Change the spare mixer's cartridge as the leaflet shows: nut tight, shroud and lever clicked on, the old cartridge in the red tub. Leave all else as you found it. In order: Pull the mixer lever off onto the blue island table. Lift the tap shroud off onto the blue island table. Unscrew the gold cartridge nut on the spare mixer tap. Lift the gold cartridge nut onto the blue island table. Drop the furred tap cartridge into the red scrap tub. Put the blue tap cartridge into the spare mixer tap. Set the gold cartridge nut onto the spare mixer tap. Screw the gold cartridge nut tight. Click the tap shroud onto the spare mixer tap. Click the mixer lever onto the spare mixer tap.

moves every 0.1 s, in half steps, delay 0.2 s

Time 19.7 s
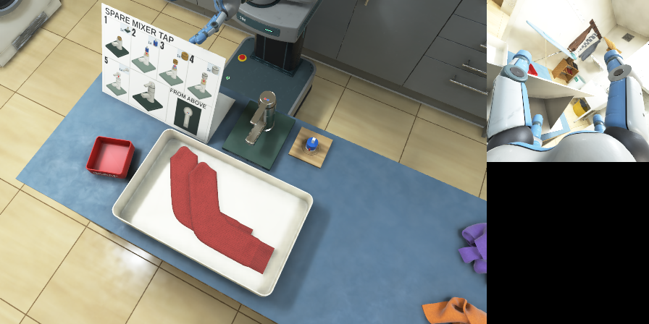C568 R462695439412507453453505588160t500407658i593500658m500593658r407500658e554643504

hold
R500494500
R500480500e502482501
R500464500e500464500
R499454502e499454502
R499452502e501454503
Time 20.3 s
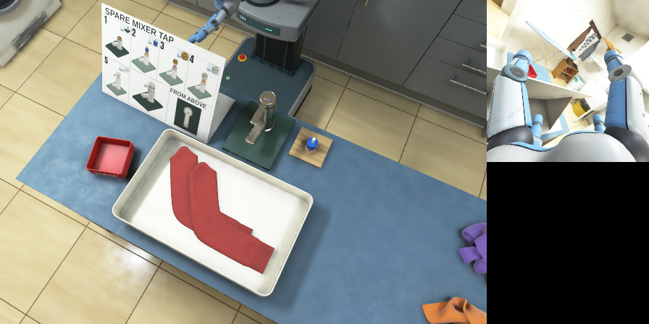C568 R462690439412507453453505588160t500407658i593500658m500593658r407500658e554639504

R500458500e499456497
R499474497e497466491
hold
hold
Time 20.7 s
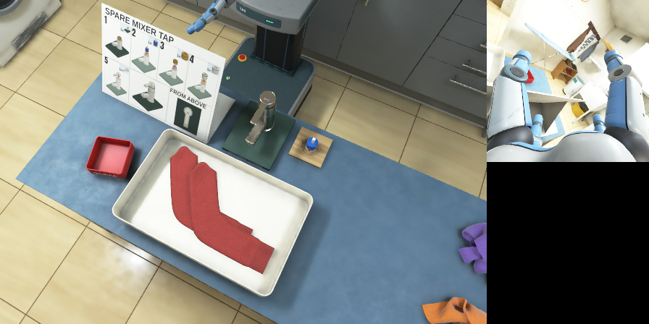C568 R462683439412507453453505588160t500407658i593500658m500593658r407500658e554630504

hold
R499498502
hold
hold
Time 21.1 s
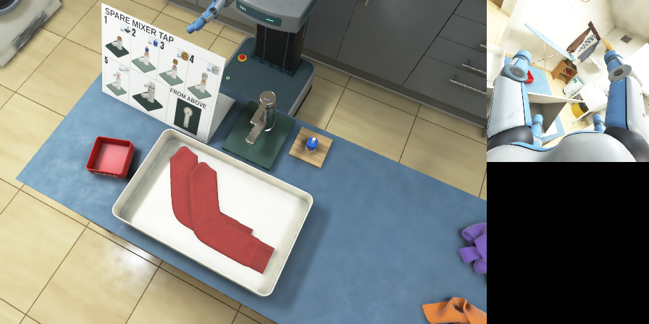C568 R462683439412507453453505588160t500407658i593500658m500593658r407500658e554630504

B500500505
B500500517
B500500532
R503498499 B500500546
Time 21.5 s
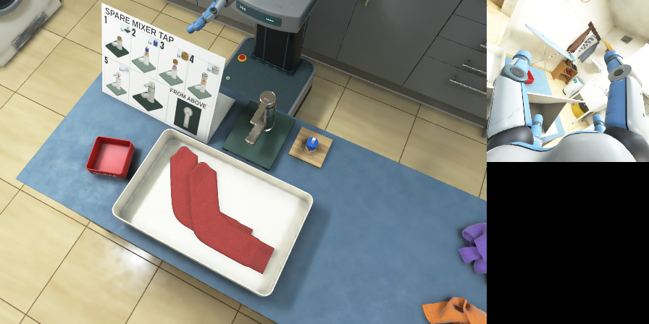C568 R464683438413507451451505587160t500407658i593500658m500593658r407500658e554630504

B500500556
B500500564
B500500570
B500500573
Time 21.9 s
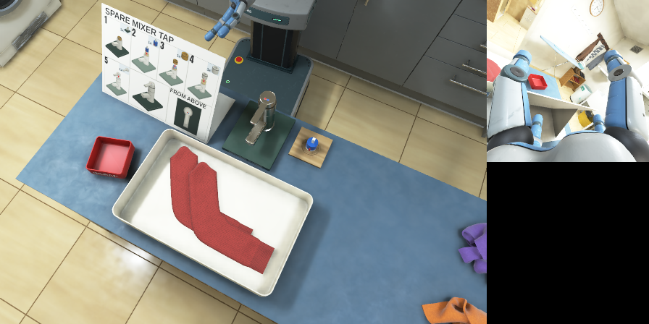C568 R481683429422507438438505578160t500407658i593500658m500593658r407500658e559630509

B500500573
B500500571
R500500500 B500500565
B500500557
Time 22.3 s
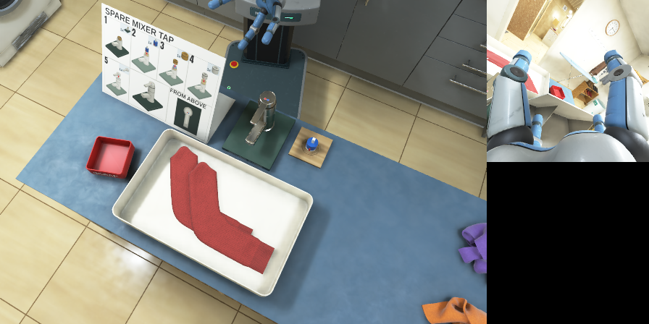C568 R506682421438507422422505563160t500407658i593500658m500593658r407500658e564630517

B500500546
B500500534
B500500520
R498500499 B502500507
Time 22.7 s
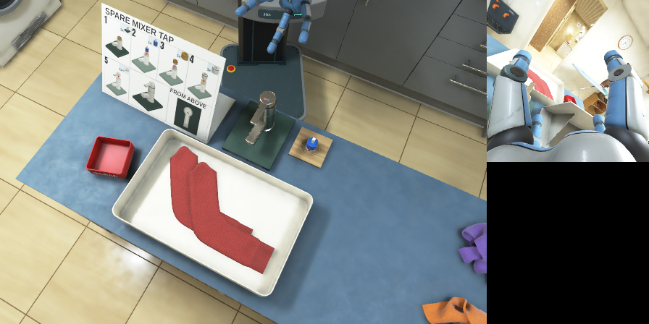C568 R523682420450507414414505551160t500407658i593500658m500593658r407500658e567630523

B512500500
R497502498 B528500498
B541500499
B546500499
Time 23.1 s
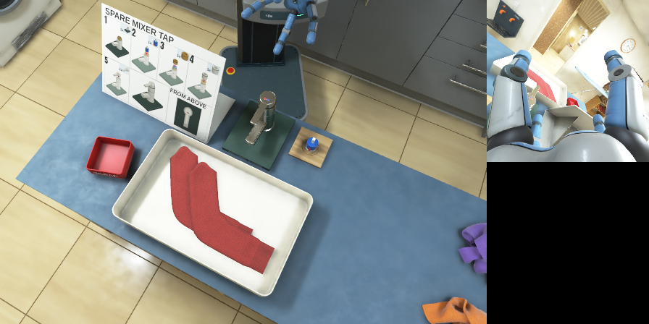C568 R524682415451507413413505549160t500407658i593500658m500593658r407500658e567630518

B543500500
B532500500
R501498503 B516500500
hold
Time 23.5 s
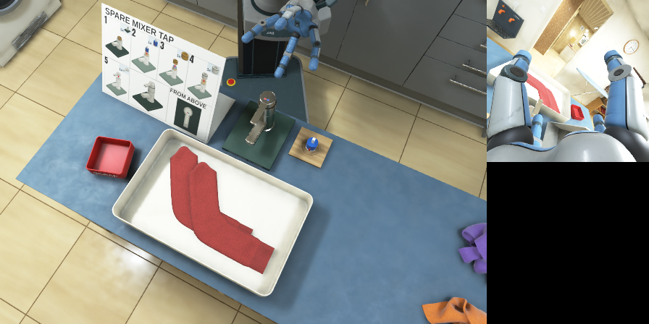C568 R525683395451507413413505550160t500407658i593500658m500593658r407500658e568630500

hold
hold
hold
hold
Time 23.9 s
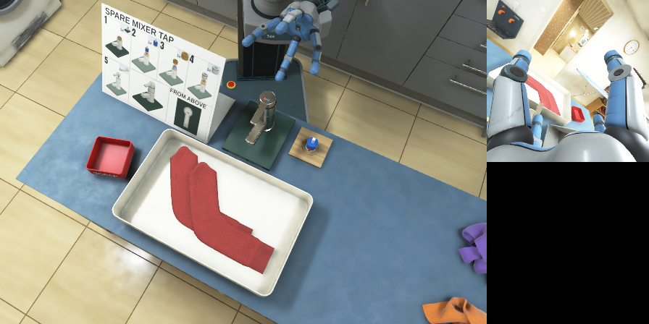C568 R525683395451507413413505550160t500407658i593500658m500593658r407500658e568630499

R496508499514500500500t500503500i497500500m500497500r503500500
R495518497532498500500t500512500i488500500m500488500r512500500
R493526496550494500500
R496532492565490500500t500511499i489500499m500489499r511500499
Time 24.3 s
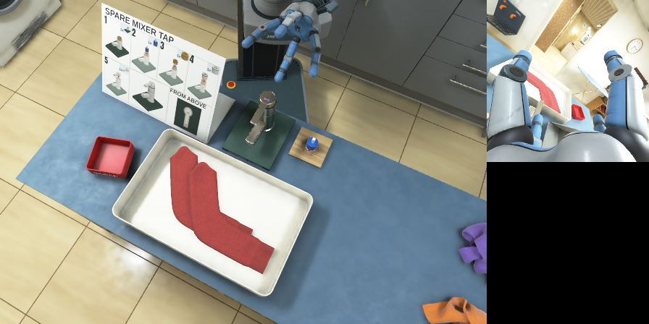C568 R524685395451516415413500550158t500411658i589500658m500589658r411500658e567629503

R495534489570484499500t500511499i490500499m500490499r510500499
R495536489572480497500t500512500i489500500m500489500r511500500
R494538491570478496500t500513500i488500500m500488500r512500500
R491538492568476492500t500513500i488500500m500488500r512500500
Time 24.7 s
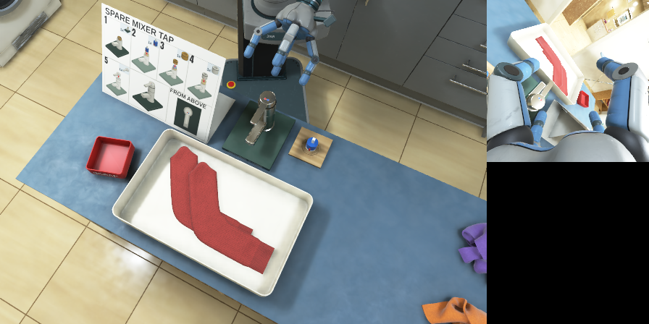C568 R523693393458555427409479536128t500427657i575500657m500575657r425500657e568629504

R491538489567472490500t500512500i488500500m500488500r512500500
R488540489567470487500t500512500i488500500m500488500r512500500
R489544488564468483500t500512500i488500500m500488500r512500500
R489544488561468481500t500512500i488500500m500488500r512500500
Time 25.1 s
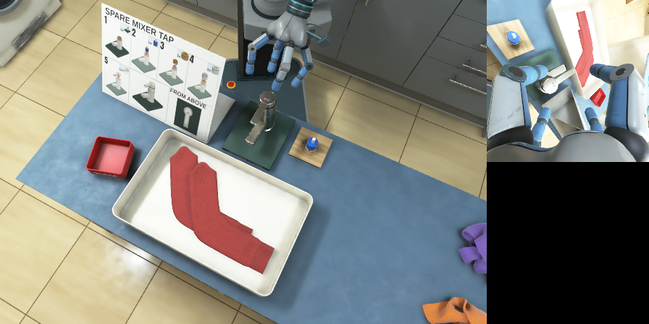C568 R522702392475586456404474505099t500443657i561500658m500561658r439500658e565630486

R489540488557468480500t500511500i488500500m500488500r512500500
R491536489548472479500t500505500i488500500m500488500r512500500
R493530493536480483500t500504500i495500500m500495500r505500500
R496520495522486488500i495500500m500495500r505500500
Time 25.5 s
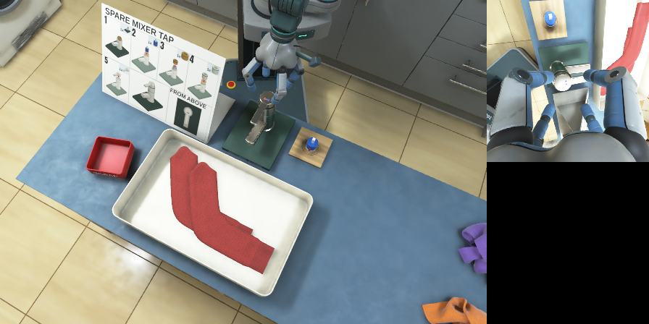C568 R520710391494599490403492476072t500456657i547500658m500547658r453500658e556635462

R501510498512494493500t500505499i494500498m500494498r506500498
R500504500504498498500t500501500i499500500m500499500r501500500
Ri499500500m500499500r501500500
hold
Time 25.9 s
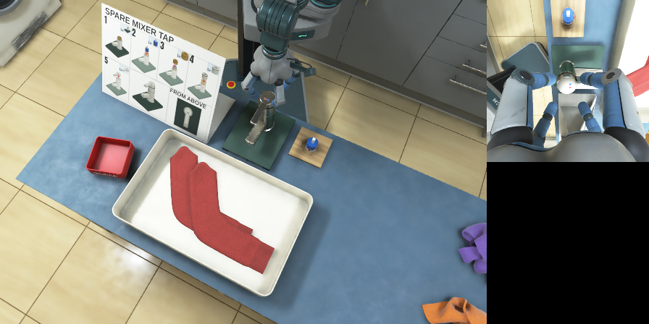C568 R520712391500600500405500469063t500459657i542500657m500542657r458500657e552637454

hold
R498516506500502500500
R498534511
R499544509500502500500
R499546504
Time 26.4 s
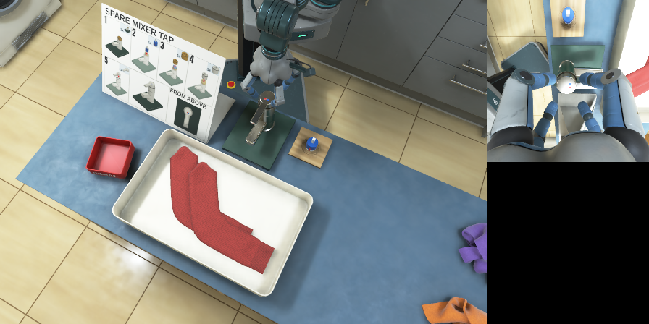C568 R520715391500600500405500470064t500459657i542500657m500542657r458500657e552637454

R499540502
R499530502
R500516500
hold
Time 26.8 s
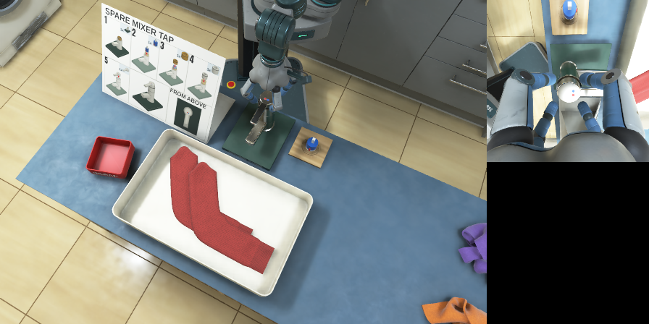C568 R519723392500600500405500470064t500459657i542500657m500542657r458500657e552638453

hold
R500500500
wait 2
Rt500505500i495500500m500495500r505500500
hold
Rt500505500
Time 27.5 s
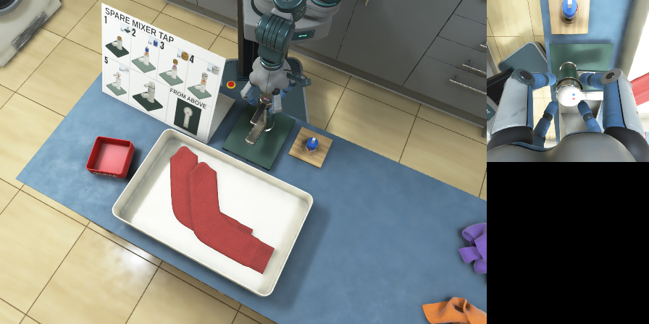C568 R519725392500600500405500470062t500459657i541500657m500541657r459500657e552638453

Rt500505500i495500500m500496500r504500500
Rt500505500m500496500r504500500
Rt500505500i496500500m500496500r504500500
Rt500505500i496500500m500496500r504500500
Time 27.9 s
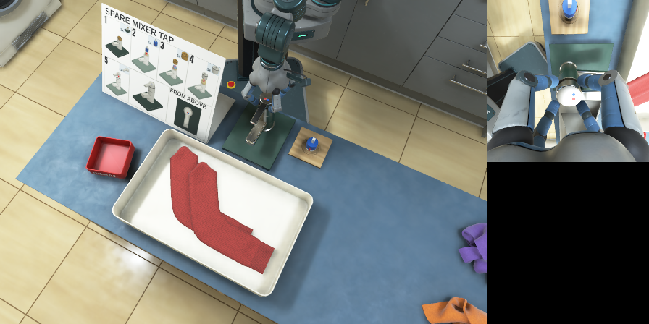C568 R519725392500600500405500470049t500466657i535500657m500535657r465500657e552638453

Rt500505500i501500500m500496500r504500500
Rt500500501i501500500m500501500r504500500
Rt500499500m500501500r504500500
Rr504500500
Rt500503499i499500500m500499500r501500500
Rt500513495i483500494m500483494r516500493
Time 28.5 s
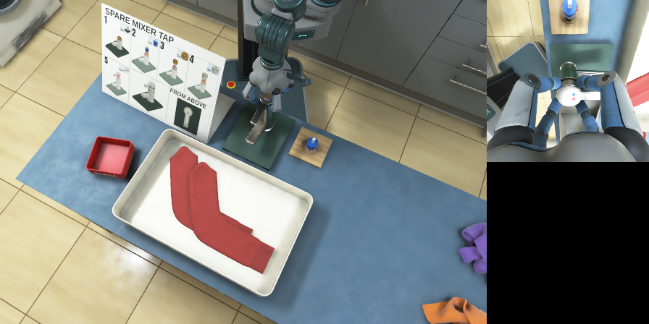C568 R519725392500600500405500470045t500469658i535500658m500534658r471500658e552638453

Rt500523489i467500484m500468484r530500483
Rt500529484i458500475m500459475r540500474
Ri460500476m500460476r539500475
R498492499t500527486r538500476
R498480499
R501466496498500499500
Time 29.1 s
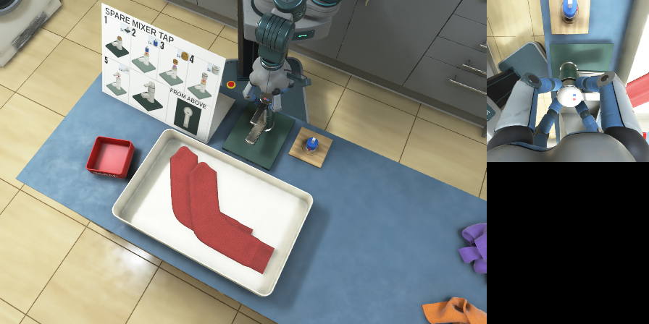C568 R520725392500600500405500470039t500473656i532500657m500531657r473500656e552638453

R506458494496500499500
R517460485489500498500
R531468475479500496500
R543478464470500494500
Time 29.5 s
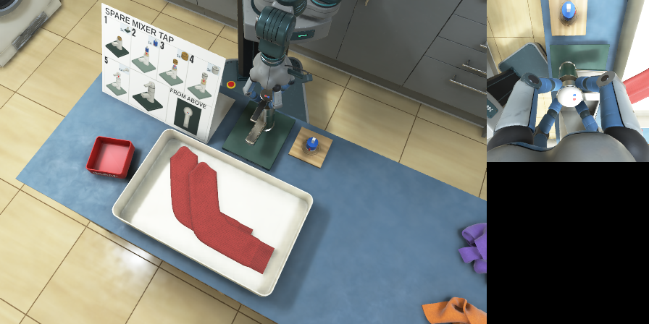C568 R520718391500600497405499470039t500473656i532500657m500531657r473500656e553636456

R552488458466500494500
R560496454461500493500
R563500449460500492500
R569502443464500493500
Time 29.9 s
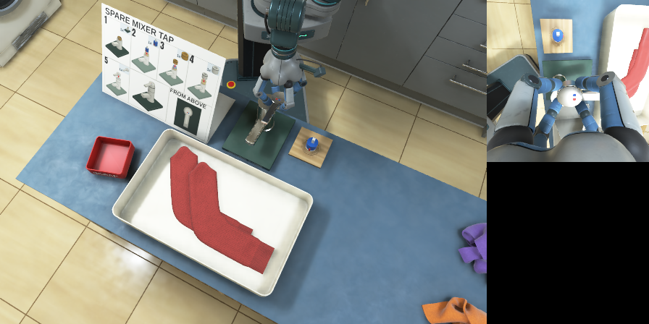C568 R530714383503597476404496471039t500473656i532500657m500531657r473500656e556634463

R577504436470500494500e514512504
R584506429
R585504427497500501500
R582502425511500502500
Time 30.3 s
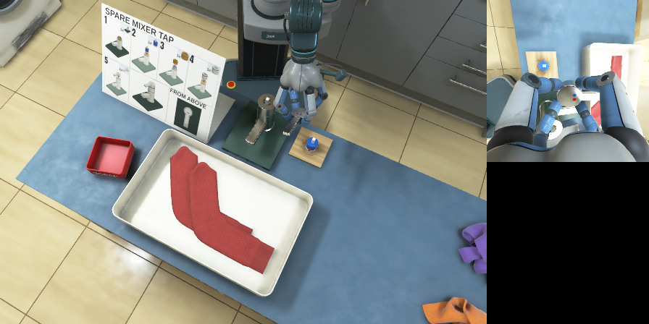C568 R547715367507589455404493472039t500473656i532500657m500531657r473500656e559636463

R577502429524500504500
R569502436533500505500
R561506442534500506500
R553514449533498505500
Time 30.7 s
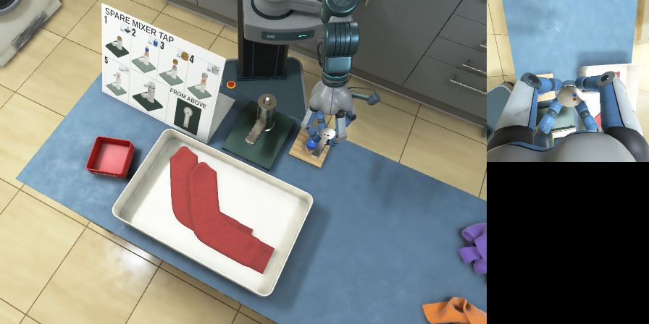C568 R561715354505594466404495471039t500473656i532500657m500531657r473500656e564642444

R550526454531498504500
R542550458528500504500
R535578466522500503500
R524596478515500503500
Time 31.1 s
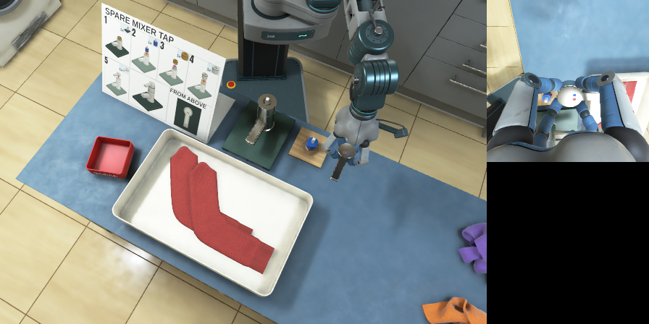C568 R572720344501599490404498470039t500473656i532500657m500531657r473500656e566655420

R512606489e511554466
R506608494501498498500e506548484
R503608499
R500596500
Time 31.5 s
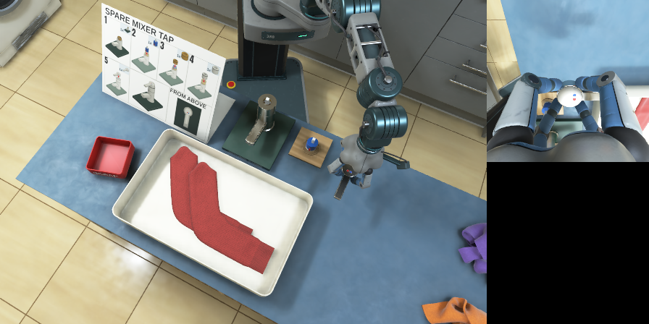C568 R576741340499600501404500471039t500473656i532500657m500531657r473500656e567667411

R500578500
R502554501t500526486i460501476m500460475r537501477
R501538503
R500522500
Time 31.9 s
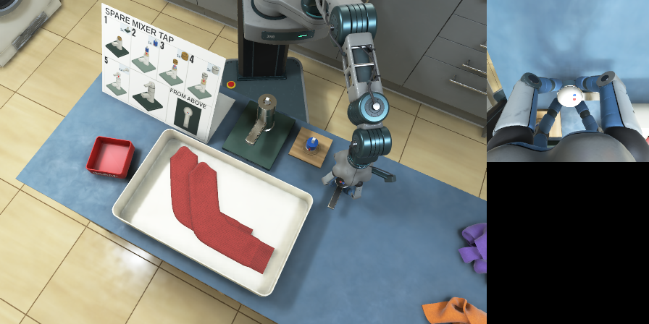C568 R576759340500600501405500470039t500473656i532500657m500531657r473500656e568674408

hold
hold
hold
Rt500514494i478501490m500478490r520501490
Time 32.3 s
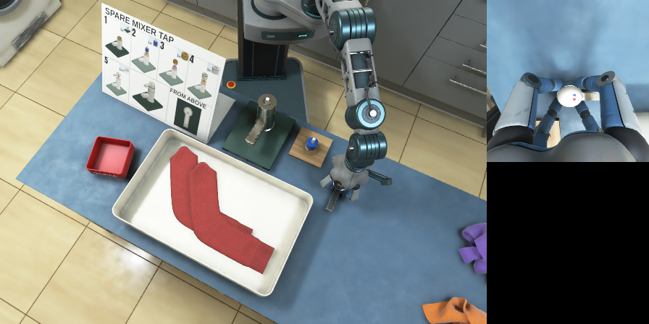C568 R576763340500600500405500470040t500473656i532500657m500532657r473500656e568675408

R500498500t500499500i499500500m500499500r499500500
R500496500t500498500i502500500m500502500r498500500
R500492500t500496500i504500500m500504500r496500500
R499474502t500489500i510500500m500510500r488500500
R499450502500502500500t500484501i515500500m500515500r483500501
R500422500500508500500t500488501i509500500m500509500r487500501
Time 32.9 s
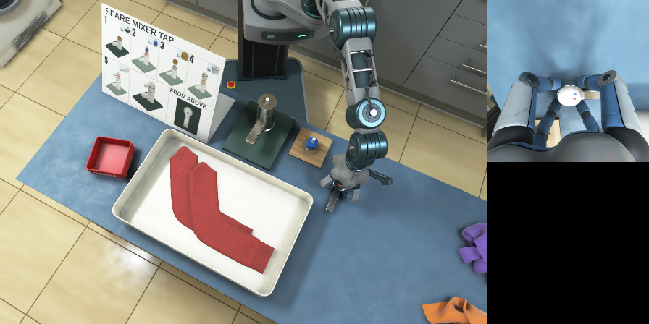C568 R576761340500600500405500470050t500467657i537500657m500536657r468500656e568673409

R500402500500514500500i503500500e498466513
R496392502500518500500e497464519
R494390506497520501500e497458522
R488390511494522498500e492450533
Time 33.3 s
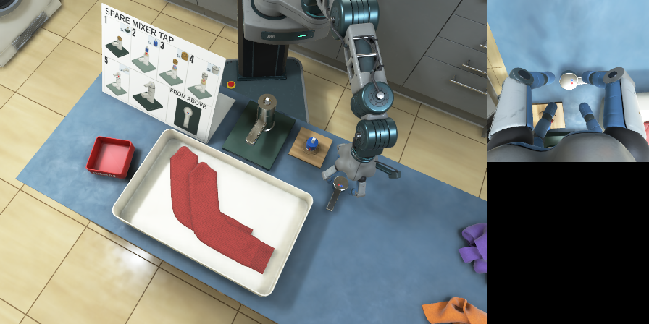C568 R576739341500600499402500480071t500455657i546500657m500545657r455500657e567666412

R481394518489522498500e492444548
R471408529482522495500e491440571
R463426538476522493500e489434592
R449452548470520492500e486436614
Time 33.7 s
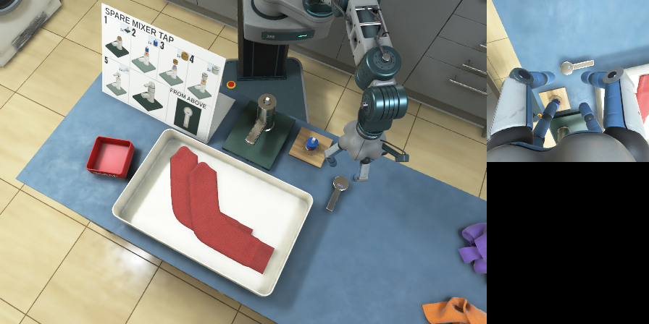C568 R571719345502599487400502496071t500455658i545500657m500545657r455500657e566654423

R438476557463516490500
R427494569462516489500
R420500576465518488500
R414502577476518489500
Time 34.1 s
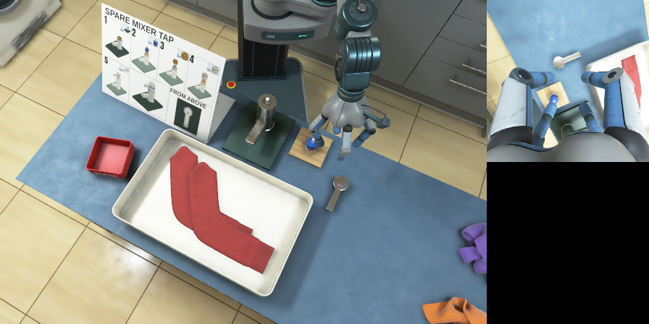C568 R560714355506593465401509506071t500455658i545500657m500545657r455500657e563641449

R414502575489518491500
R416504571507518493500
R417504570522518496500
R416502569539518500500
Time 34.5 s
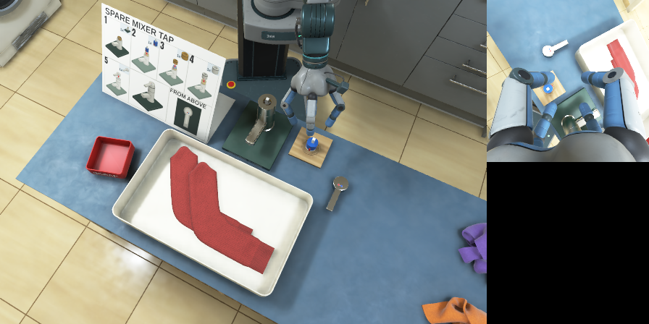C568 R543714371507589455403517518071t500455658i545500657m500545657r455500657e559635466

R417504567551518503500
R423510561553518504500
R433518554548518503500
R453530538535516505500
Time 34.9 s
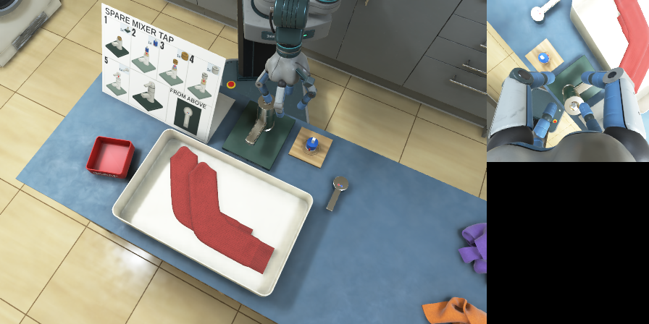C568 R526715386502598482406508534071t500455658i545500657m500545657r455500657e555635461

R474542521522514503500
R490554508511512502500e491522477
R496560502504508501500
R500554500502504501500
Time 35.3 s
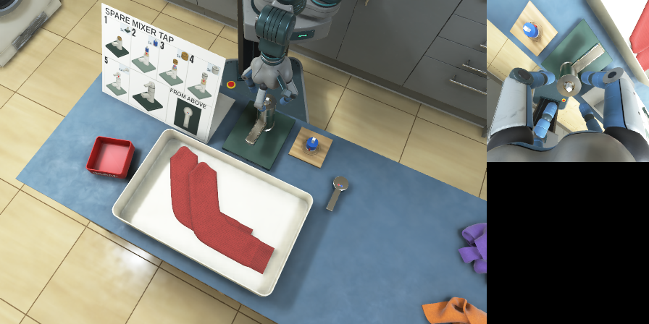C568 R520724392500600499410501544071t500455658i545500657m500545657r455500657e552638454

R500540500
R501520498
hold
R500500500
